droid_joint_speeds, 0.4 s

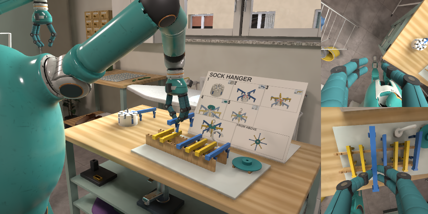R joints 50 133 -63 123 -68 65 -48, 229 -523 143, -3 -6 -100, -59 -81 7, 4, tips 0 -10 145, 12 11 146, -12 11 146. L joints 120 48 -69 67 -70 114 -38, 490 128 387, 0 0 -100, 0 -100 0, 30, tips 0 24 146, 12 -23 147, -12 -23 147. Torso joints 482. Base. Camera -675 -609 453, 95 15 -28, 16 -99 0

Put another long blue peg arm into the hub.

[0.00, -0.62, 0.65, -0.13, -0.08, 0.53, 1.81, 1.00, 0.000, 0.000, 0.000, 0.000, 0.000, 0.000, 0.000, 0.000, 0.000, 0.00, 0.01, 0.00, 0.01, 0.00, 0.00, 0.01, 0.77, 0.000, 0.000, 0.000, 0.000, 0.000, 0.000, 0.000, 0.000, 0.000, -0.001, 0.000, 0.000, 0.000]
